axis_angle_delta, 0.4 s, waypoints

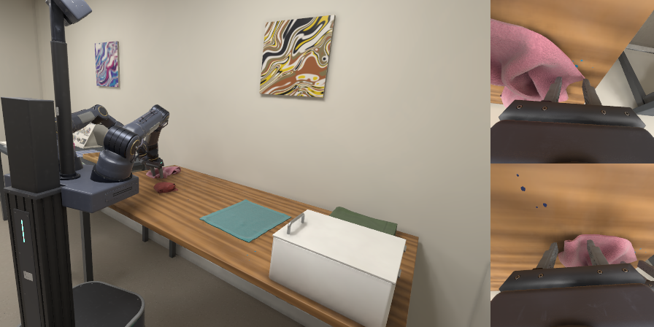R 616 15 27, 31 -3 -95, 15 99 1, 58. L 727 154 27, 43 -13 -89, 24 97 -2, 40. Base. Camera -842 -1019 550, 93 28 -23, 30 -95 8

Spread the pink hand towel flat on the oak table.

right position: 0.0 0.0 0.0
left position: 0.1 -0.2 0.1
base: 0.0 0.0 0.0
